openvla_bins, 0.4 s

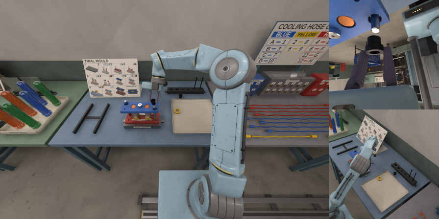R -48 -51 588, -13 94 32, 97 19 -17, 28. Base. Head 0 47. Camera 617, 0 -68 -73

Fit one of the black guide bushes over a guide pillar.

128 130 130 126 128 128 1 128 128 128 128 128
